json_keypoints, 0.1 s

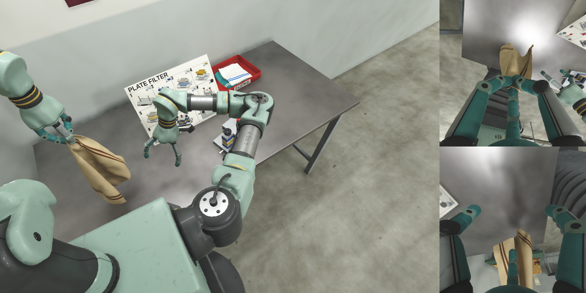R 438 -178 188, -4 31 -95, -77 60 22, 120, tips 0 -68 147, 59 34 147, -59 34 147. L 467 56 405, -1 0 -100, 83 -55 0, 0, tips 0 6 147, 5 -6 146, -9 -5 146. Base. Camera -102 -171 913, 52 -23 -82, -47 -88 -5
{"right": {"points": [442.3, -214.6, 301.7, 491.5, -219.4, 172.0, 383.8, -136.2, 203.2], "thumb": [0.0, -67.8, 147.0], "index": [58.6, 33.8, 146.6], "middle": [-58.9, 33.9, 146.9]}, "left": {"points": [467.3, 56.3, 524.8, 475.0, 50.6, 404.7, 458.2, 61.8, 404.8], "thumb": [0.0, 6.3, 146.8], "index": [4.5, -5.7, 145.7], "middle": [-9.4, -5.0, 145.9]}, "base": [0.0, 0.0, 0.000]}

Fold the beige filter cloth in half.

{"right": {"points": [439.3, -214.6, 305.7, 492.1, -228.2, 178.0, 380.7, -146.5, 199.8], "thumb": [0.0, -68.0, 147.0], "index": [59.0, 33.9, 146.5], "middle": [-59.3, 34.0, 146.9]}, "left": {"points": [467.8, 50.1, 518.7, 490.4, 28.0, 398.5, 443.7, 72.4, 398.8], "thumb": [0.0, -25.1, 123.1], "index": [-28.5, 16.8, 110.1], "middle": [27.8, 15.7, 111.5]}}
